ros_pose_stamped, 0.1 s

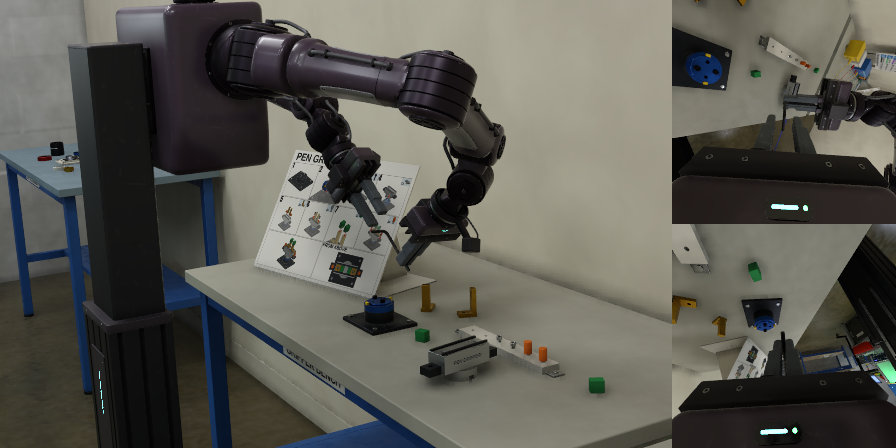R 362 -150 160, -23 64 -73, -97 -20 14, 5. L 353 -62 226, 6 -74 -67, 23 -64 73, 24. Base. Camera -551 -1636 621, 45 86 -22, 88 -47 -5
right_pose: {position: {x: 0.3622, y: -0.1505, z: 0.1603}, orientation: {x: -0.705, y: 0.607, z: 0.320, w: 0.179}}
right_gripper: {position: 0.0046}
left_pose: {position: {x: 0.3533, y: -0.0621, z: 0.2264}, orientation: {x: 0.906, y: 0.119, z: -0.020, w: 0.405}}
left_gripper: {position: 0.0244}
base: {forward: 0.0000, left: 0.0000, turn_left: 0.000}

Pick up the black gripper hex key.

right_pose: {position: {x: 0.3624, y: -0.1508, z: 0.1604}, orientation: {x: -0.705, y: 0.606, z: 0.320, w: 0.179}}
right_gripper: {position: 0.0000}
left_pose: {position: {x: 0.3537, y: -0.0754, z: 0.2160}, orientation: {x: 0.906, y: 0.119, z: -0.021, w: 0.407}}
base: {forward: -0.0001, left: -0.0001, turn_left: 0.000}
